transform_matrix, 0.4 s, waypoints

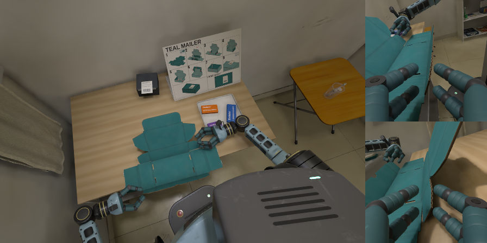R 377 -136 852, 17 96 -22, 93 -23 -27, 19, tips 19 -17 131, 19 18 132, -19 18 131, -19 -18 131. L 295 216 850, -8 -96 -25, -95 15 -27, 20, tips 18 18 131, 19 -18 131, -19 -18 131, -19 18 131. Base. Camera 152 75 1701, 38 -20 -90, -48 -88 -1
right matrix: 0.313 0.934 0.174 0.377 0.156 -0.231 0.960 -0.136 0.937 -0.274 -0.218 0.852; gripper: 0.019; thumb: 0.019 -0.017 0.131; index: 0.019 0.018 0.132; middle: -0.019 0.018 0.131; ring: -0.019 -0.018 0.131
left matrix: -0.295 -0.952 -0.082 0.295 -0.218 0.150 -0.964 0.216 0.930 -0.266 -0.252 0.850; gripper: 0.020; thumb: 0.018 0.018 0.131; index: 0.019 -0.018 0.131; middle: -0.019 -0.018 0.131; ring: -0.019 0.018 0.131
base: 0.000 0.000 0.000

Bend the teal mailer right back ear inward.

right matrix: 0.418 0.806 0.418 0.421 0.221 -0.537 0.814 -0.163 0.881 -0.248 -0.402 0.846; gripper: 0.020; thumb: 0.019 -0.017 0.130; middle: -0.019 0.017 0.130; ring: -0.019 -0.018 0.132
left matrix: -0.107 -0.981 -0.159 0.360 -0.484 0.191 -0.854 0.196 0.869 -0.014 -0.495 0.855; index: 0.019 -0.019 0.130
